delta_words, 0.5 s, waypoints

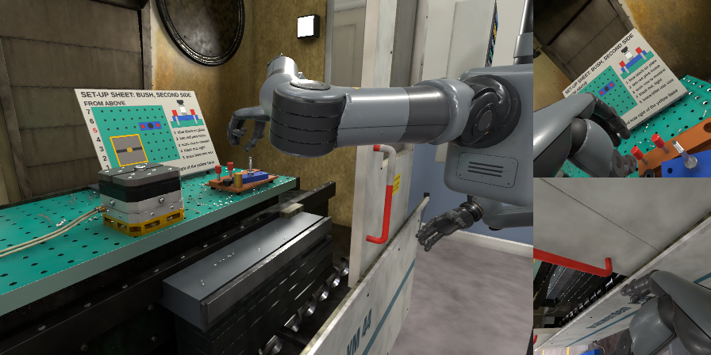R 497 376 827, -57 8 -82, -65 56 50, 96, tips 17 -13 122, 29 106 123, 6 107 125, -18 107 121. L -71 124 873, -36 91 20, 79 41 -45, 21, tips 17 -28 123, 25 -66 125, 6 -66 125, -13 -40 67. Base. Camera 1216, 0 25 97, 100 1 0

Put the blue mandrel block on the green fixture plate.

R right 0 tipaway 0t500500500i500500500m500500500r500500500 L left 3 away 14 tipnear 5 cw 1 tipleft 2 open 1t500500500i500500500m500499500r500500501 B500500500
